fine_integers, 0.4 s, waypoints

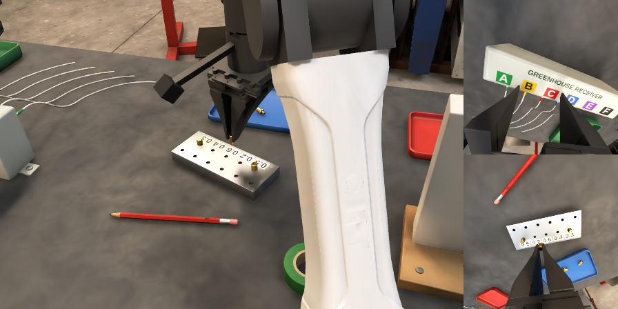R 412 -133 68, 5 2 -100, 46 89 4, 8. L 399 292 116, 3 2 -100, -2 100 2, 75. Camera -88 -251 443, 76 18 -63, 19 -98 -6
41160,-13328,6771,7411,30064,412,753,39872,29211,11619,-295,31119,330,7500

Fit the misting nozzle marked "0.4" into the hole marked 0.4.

42747,-9948,5297,7385,30294,282,0,39870,29200,11618,-289,31120,330,7500
